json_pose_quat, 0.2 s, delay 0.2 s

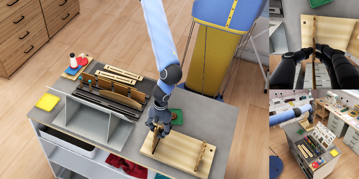R 998 -53 996, 6 7 -100, -4 100 7, 0, tips 0 -13 176, 15 10 177, -15 10 178. Base. Camera 1704 128 2095, -61 -27 -74, -44 90 3
{"arm": {"position": [0.998, -0.053, 0.996], "rotation": [0.028, -0.017, 0.999, 0.033], "gripper": 0.000, "thumb": [0.000, -0.013, 0.176], "index": [0.015, 0.010, 0.177], "middle": [-0.015, 0.010, 0.178]}, "base": [0.000, 0.000, 0.000]}

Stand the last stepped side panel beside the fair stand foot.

{"arm": {"position": [0.998, -0.050, 0.992], "thumb": [0.000, 0.006, 0.166], "index": [0.015, -0.005, 0.171], "middle": [-0.015, -0.005, 0.171]}}
